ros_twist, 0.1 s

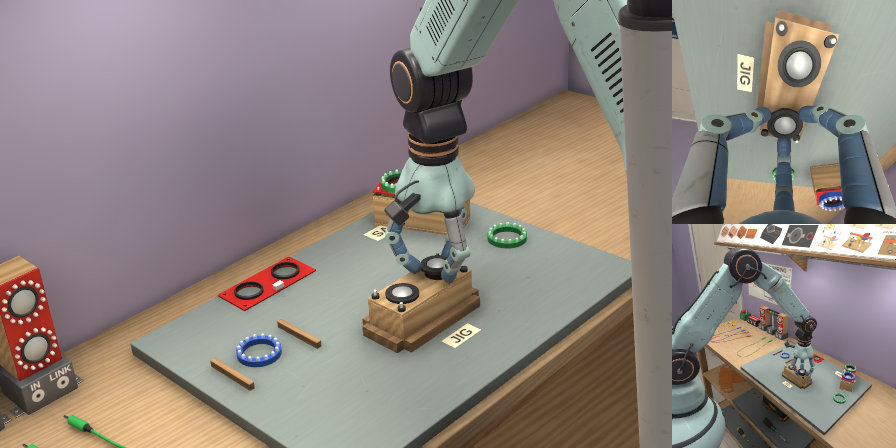R 451 -154 946, 1 -1 -100, 94 -33 1, 38, tips 0 -26 146, 24 14 146, -24 14 146. Base. Camera -293 697 1628, 65 -59 -48, -71 -70 -8

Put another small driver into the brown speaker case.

twist: {linear: {x: 0.001, y: -0.001, z: -0.013}, angular: {x: 0.00, y: 0.00, z: 0.00}}
gripper: {position: 0.023}
thumb: {thumb_x: 0.000, thumb_y: -0.016, thumb_z: 0.012}
index: {index_x: 0.016, index_y: 0.006, index_z: 0.009}
middle: {middle_x: -0.026, middle_y: 0.012, middle_z: 0.011}
cmd_vel: {linear: {x: 0.000, y: 0.000}, angular: {z: 0.00}}
